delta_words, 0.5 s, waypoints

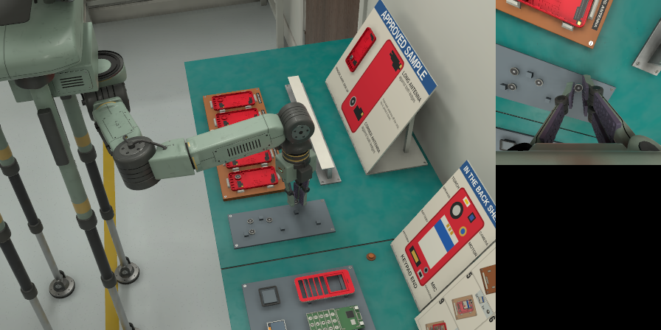R 57 1159 1070, 0 100 1, 86 0 51, 13. Base. Camera 1203, -4 70 72, 100 5 0

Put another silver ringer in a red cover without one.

R left 122 up 8 away 145 tipaway 3 cw 14 tipleft 1 close 5 B500500500
